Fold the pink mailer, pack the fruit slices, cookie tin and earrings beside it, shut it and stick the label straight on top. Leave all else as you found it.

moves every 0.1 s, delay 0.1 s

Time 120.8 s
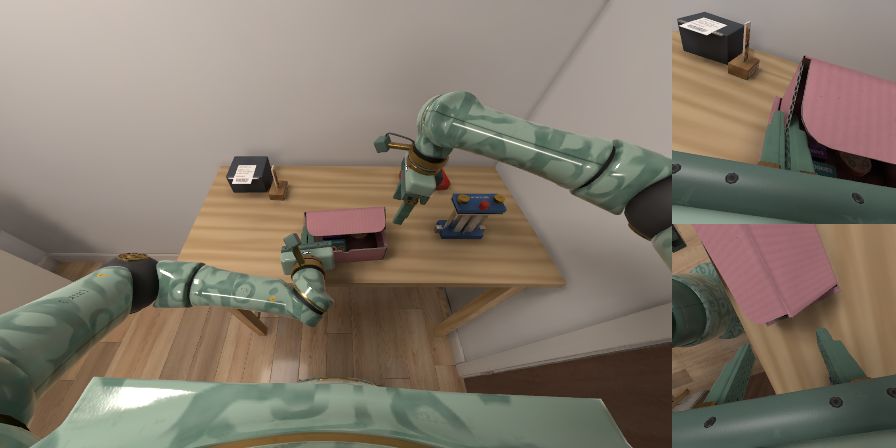C553 R533602338486599497513504599066e598550296 L483622337490529595599496511002e417589287 E502553

R457501502492487491500
R471500501495492494500
R486500500498496497500 L500500499
hold
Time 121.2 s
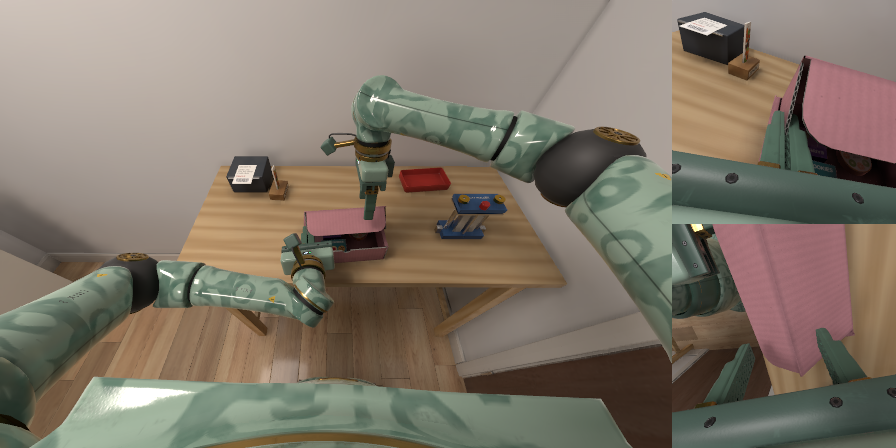C553 R517602339500599483496517598066e574546305 L483622337490529595599496511002e417589287 E502553

hold
R500500500
hold
R500501499
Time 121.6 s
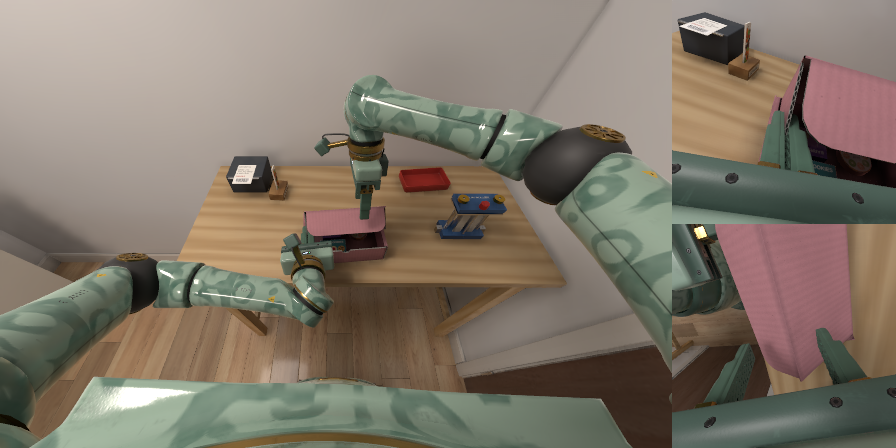C553 R515602339502598482494518598066e571546305 L483622337490529595599496511002e417589287 E502553

R500508498499499500500
R499515496499497500491
R499517497
R499514499 L500500500500500499514
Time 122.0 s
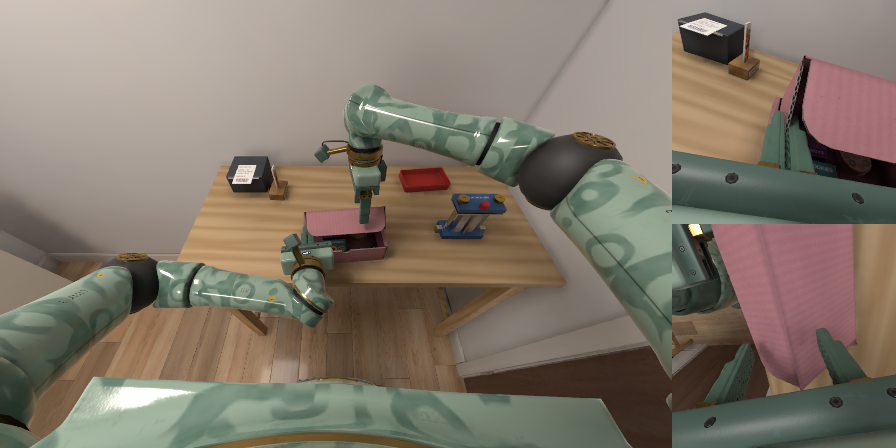C553 R514606338502598481492519598057e571548305 L483622337490529595599496511002e417589287 E502553

R500508500
hold
hold
L500499498
L501496488
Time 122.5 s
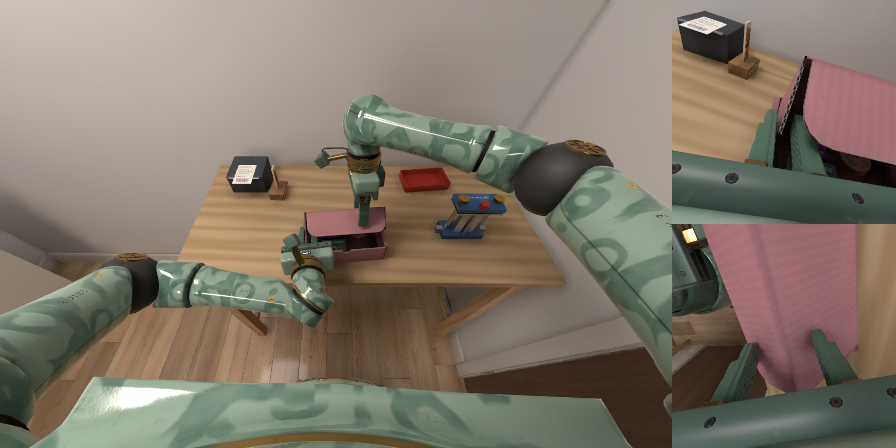C553 R514609338502598482492518598057e571551305 L483622337490529595599495511016e417589287 E502553

L502493477
L503491471
L502491473499500500500e500510488
L492494484494501499500e489500495
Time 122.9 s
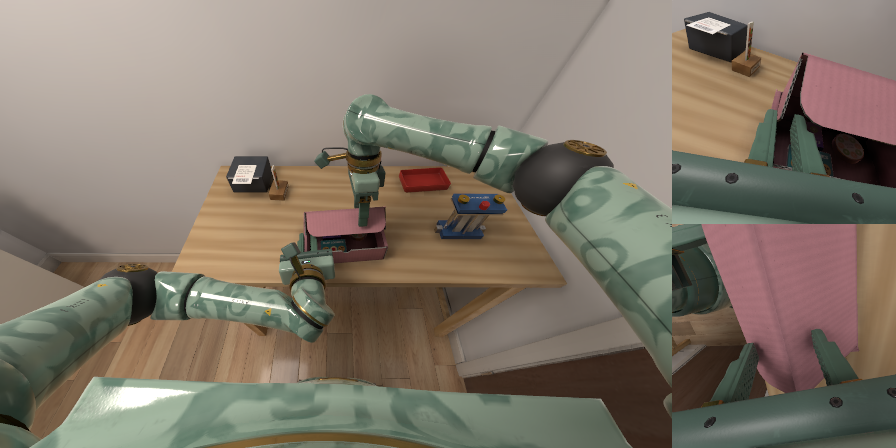C553 R514609338502598482492518598057e571551305 L484620330491530595599495511016e416593283 E502553

L481498496488502497484e475487501
L471501508478503495500e461471508
L470501515470504494500e456457513
L478500524465505493500e464450518
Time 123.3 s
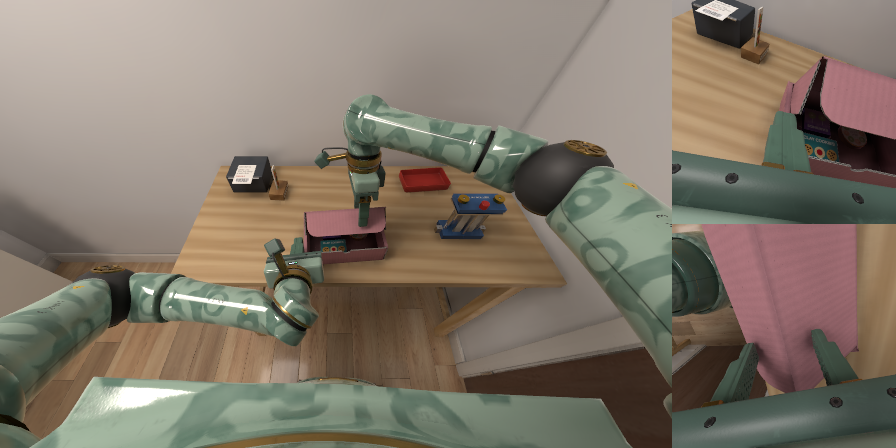C553 R514609338502598482492519598057e571551305 L477619327494546589599494510000e407588283 E502553

L490500531464505492500e478452520
L500502533464505492500
L506505533463505491500
L511510530464505491500
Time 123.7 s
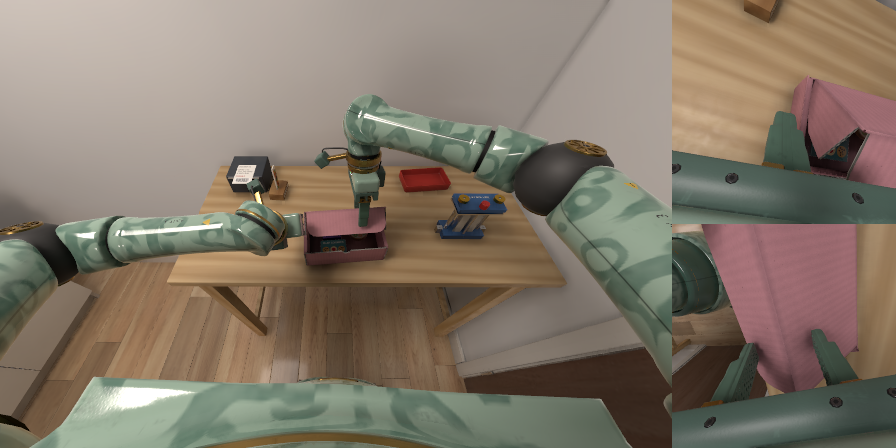C553 R514609338502598482492519598057e571551305 L471620337505580560599489507000e397569290 E502553

L513513526466505491500
L513511519473504493500
L509507512482503495500
R500500499 L504504505491502498500
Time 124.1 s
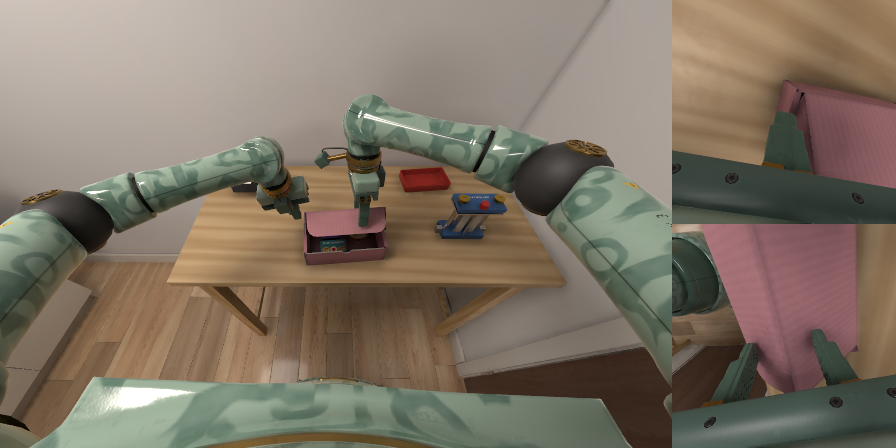C553 R514609338502598482492519598057e571551305 L476625350519598510598480508000e408565299 E502553

L501501501497501499500
hold
hold
hold
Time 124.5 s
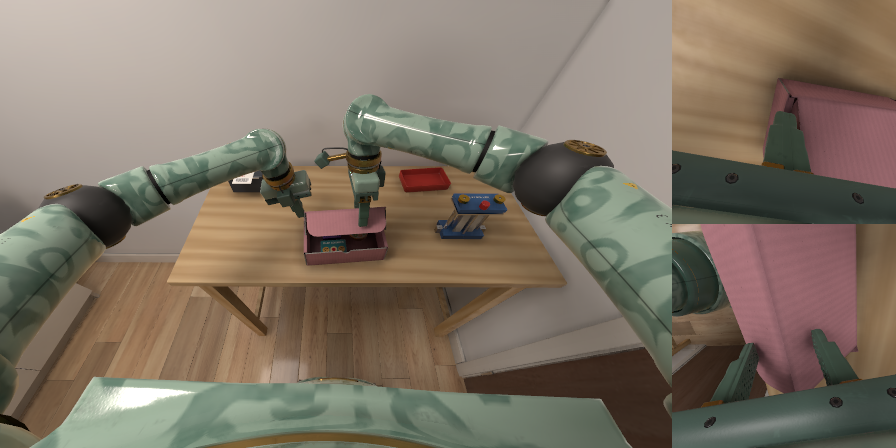C553 R514609338502598481492519598057e571551305 L477626351521598502597479508000e412565301 E502553

hold
L500503498
L501507496
L501511495
L502513495
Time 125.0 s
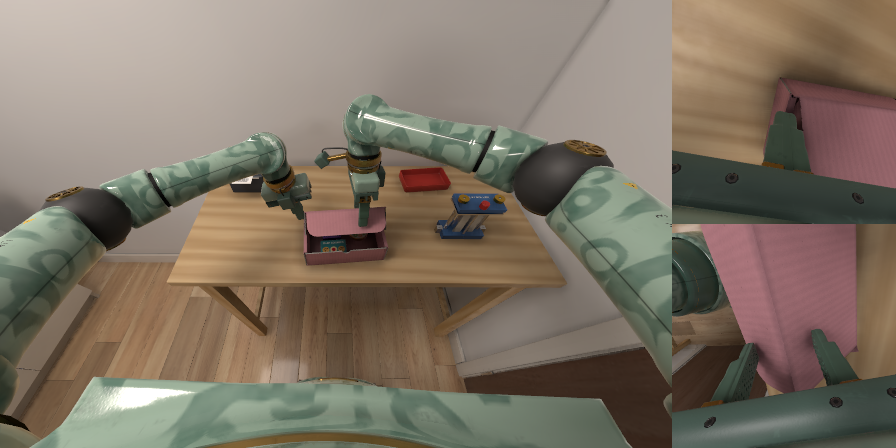C553 R514609338502598481492519598057e571551305 L477627351521598502597479508000e412565301 E502553

L501511497500499500500
L501508499
hold
hold
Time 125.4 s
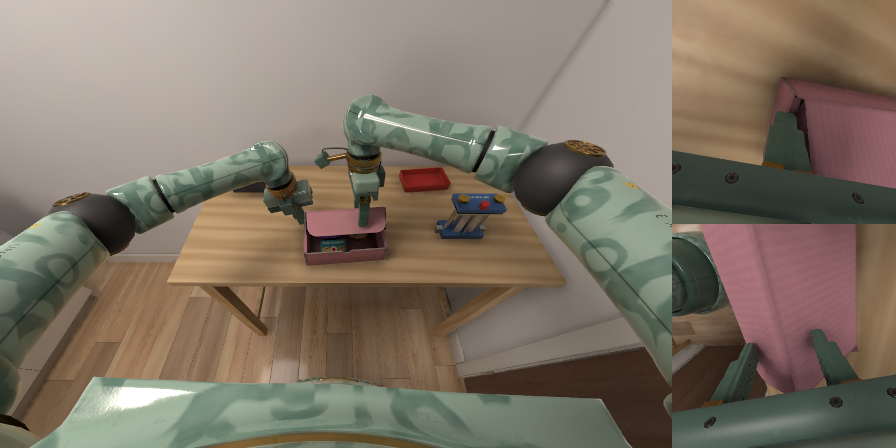C553 R514609338502598482492518598057e571551305 L478631350521598502597479508000e412568300 E502553

hold
R500502501506499501490
R501505502513499501485
R501507500518499502500
R501508500520500502492
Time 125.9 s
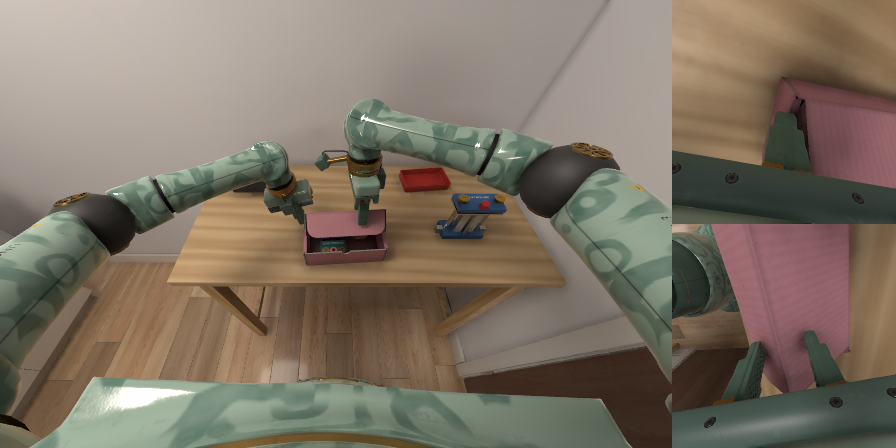C553 R514610339501600490491510599042e574552304 L478631350522598502597478509000e412568300 E502553

R501509499522500502494
R501510498523500502500
R501511496520499502500
R501513494517499502497
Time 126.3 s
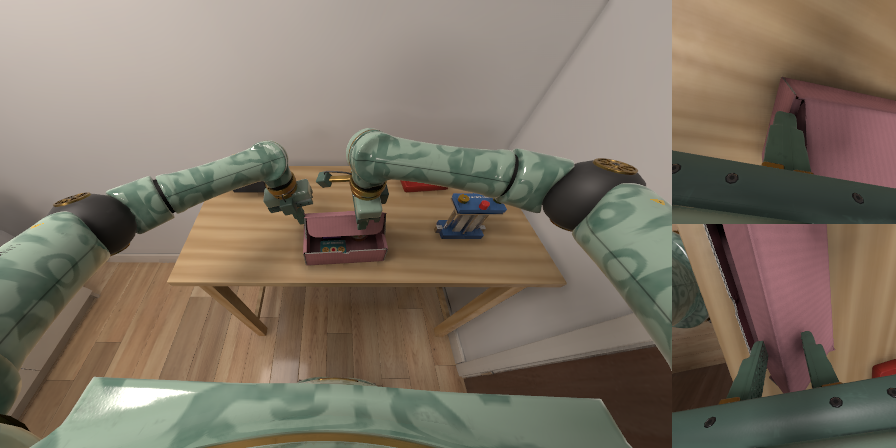C553 R515613338498598521491479597037e583556301 L478631350522598502597478509000e412568300 E502553

R501516493518500502500
R501520492521500502500
R501521493522500502500
R501519494516500501500
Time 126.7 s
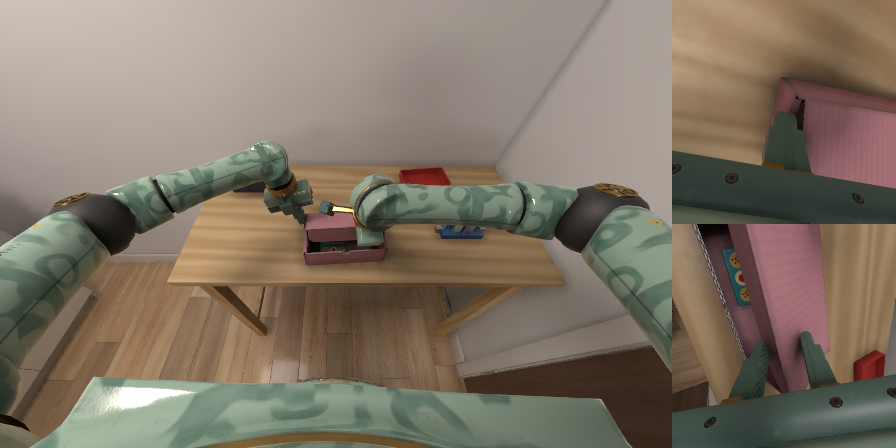C553 R515619336495588547492452588034e588563297 L478631350522598502597478509000e412568300 E502553

R502514494495500499500
R502510494473500497508
R501507494466500496500
R500507494470500497506
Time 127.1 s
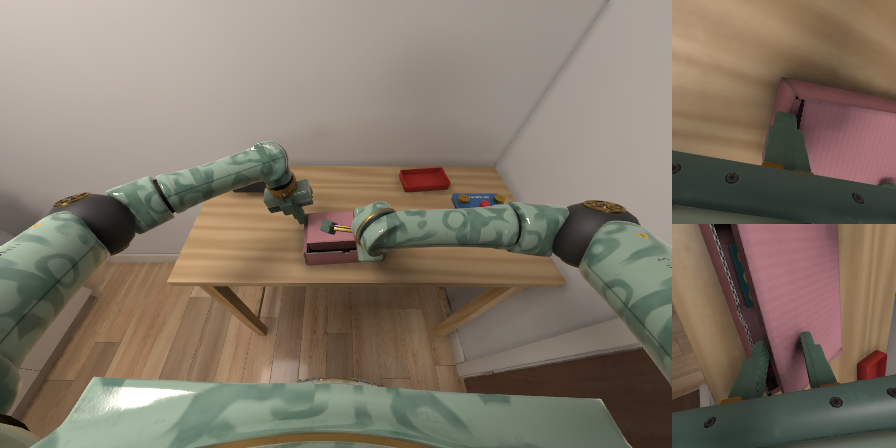C553 R515625333496589544491455589042e588566296 L478631350522598502597478509000e412568300 E502553

R500510493481500498500
R501511494492500499506
R501513495
R501513496
